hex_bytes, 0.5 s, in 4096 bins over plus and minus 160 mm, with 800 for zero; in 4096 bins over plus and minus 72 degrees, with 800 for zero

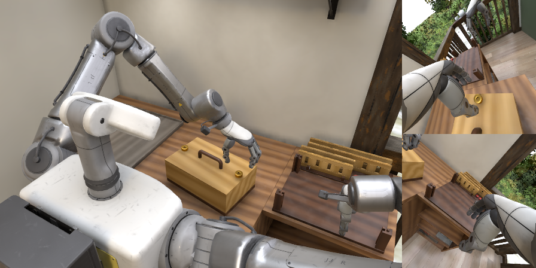R 377 690 579, 0 100 0, 41 0 91, 70, tips 12 8 134, 25 94 136, 6 94 135, -11 94 131. L 118 685 822, 0 100 0, -98 0 19, 65, tips 12 -11 134, 25 -91 135, 7 -92 135, -11 -91 132. Base. Camera 866, -1 57 82, 100 2 0

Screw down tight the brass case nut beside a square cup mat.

8017FC7FE800800800539800800800800800800800800800800800800803803435800800800539800800800800800800800800800800800800800800800
